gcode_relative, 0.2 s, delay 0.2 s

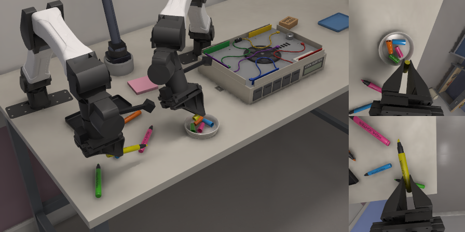R 476 -215 75, -6 5 -100, 100 6 -5, 14. L 438 50 69, 36 14 -92, 91 14 38, 13. Camera 1299 -520 822, -70 39 -60, 50 86 -2

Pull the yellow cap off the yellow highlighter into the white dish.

T1 G91 G1 X6.2 Y11.2 Z-5.7 A4.2 B-0.6 C1.3 S3.8
T2 G91 G1 X5.1 Y8.7 Z-3.1 A-4.1 B1.8 C1.5 S2.8
